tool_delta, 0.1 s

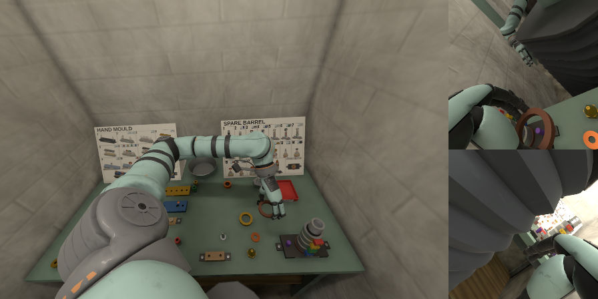R 214 625 -122, -2 93 36, -19 -36 91, 81, tips 13 -10 103, 18 89 104, 3 90 105. L 117 457 264, -1 100 0, -44 0 90, 51, tips 13 -7 105, 21 -70 105, 5 -70 105. Base. Head 45 36. Camera 637, -3 63 78, 100 5 0

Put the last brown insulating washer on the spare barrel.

R500500500500500500500t500500500 L466463481501499497485t501482498i499508499m500509498 B500500500 E500500
